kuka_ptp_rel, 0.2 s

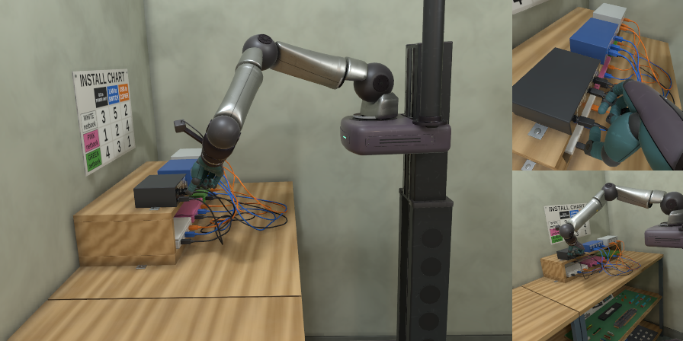R joints -12 73 52 76 87 -93 3, 583 248 170, 48 0 -87, -1 -100 0, 11, tips 18 28 106, 17 66 107, 7 44 74, -10 40 66, -21 39 59. Torso joints 848. Base. Camera 341 1432 496, 5 -97 -22, -100 -4 -5

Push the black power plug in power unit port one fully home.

PTP_REL {A1 -0.09, A2 0.42, A3 -0.28, A4 -0.27, A5 -0.47, A6 0.52, A7 -0.37}
GRIP(11.6)
